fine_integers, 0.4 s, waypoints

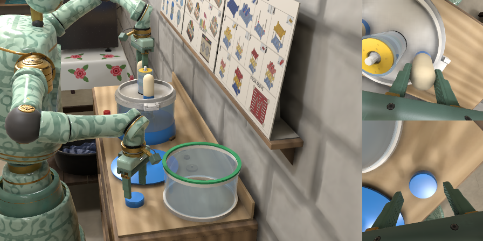R 364 -481 65, 1 1 -100, -64 -77 -1, 71. L 470 51 250, 0 1 -100, -26 97 1, 39. Base. Camera 222 -1633 848, 21 87 -44, 97 -23 2
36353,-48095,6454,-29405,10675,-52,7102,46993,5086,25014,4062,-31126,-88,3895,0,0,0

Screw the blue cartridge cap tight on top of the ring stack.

36333,-48089,6459,-29408,10675,-55,7101,46921,5102,25056,-8882,-30131,44,3393,8,10,1
